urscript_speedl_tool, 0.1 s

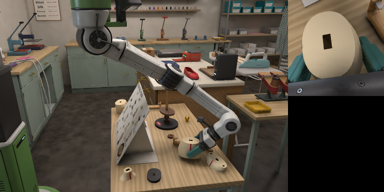R 213 611 903, -71 69 15, 20 0 98, 80. Base. Camera 654, 0 35 94, 100 1 0

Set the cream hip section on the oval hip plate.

speedl(in_tool([0.153, -0.008, -0.146, 0.00, 0.00, 0.00]), a=5)
rq_move(62)
set_base([0.000, 0.000, 0.00])
